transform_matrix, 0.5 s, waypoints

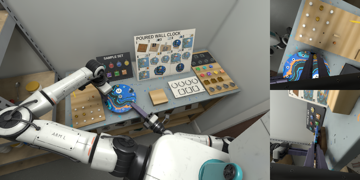R 336 309 42, 39 92 0, 0 0 -100, 6. L 301 476 77, 0 1 -100, 39 92 1, 15. Base. Camera 23 207 744, 51 16 -85, 36 -93 4
right matrix: 0.921 0.001 0.390 0.336 -0.390 0.001 0.921 0.309 0.001 -1.000 0.001 0.042; gripper: 0.006
left matrix: -0.922 0.387 0.000 0.301 0.387 0.922 0.008 0.476 0.004 0.007 -1.000 0.077; gripper: 0.015
base: 0.000 0.000 0.000

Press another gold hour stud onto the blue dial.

right matrix: 0.926 0.001 0.379 0.336 -0.379 0.002 0.926 0.309 0.000 -1.000 0.003 0.042; gripper: 0.000
left matrix: -0.921 0.390 -0.001 0.307 0.390 0.921 0.008 0.468 0.004 0.007 -1.000 0.075; gripper: 0.000
